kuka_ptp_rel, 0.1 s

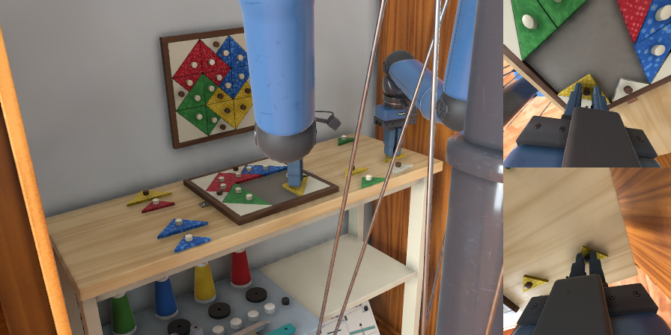R joints 25 3 97 1 -97 -11, 434 -381 24, 6 -2 -100, -25 -97 0, 13. L joints -39 15 83 0 -98 83, 432 -64 30, 0 0 -100, 71 -71 0, 22. Torso joints 722. Base. Camera -443 573 490, 80 -48 -37, -53 -85 -6

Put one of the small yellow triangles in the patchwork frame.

R: PTP_REL {A1 -0.01, A2 0.05, A3 1.10, A4 0.00, A5 -1.14, A6 0.02}
R: GRIP(0.3)
L: PTP_REL {A1 0.01, A2 0.00, A3 1.04, A4 0.00, A5 -1.03, A6 -0.01}
